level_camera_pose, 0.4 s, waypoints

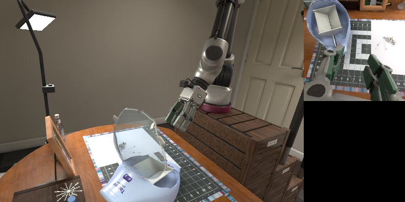R 110 275 592, -47 81 -35, -33 20 92, 55. Camera 440, 2 32 95, 100 -8 0
R528569398453581465467520592055

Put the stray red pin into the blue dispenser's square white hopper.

R544591381434573481473500596047
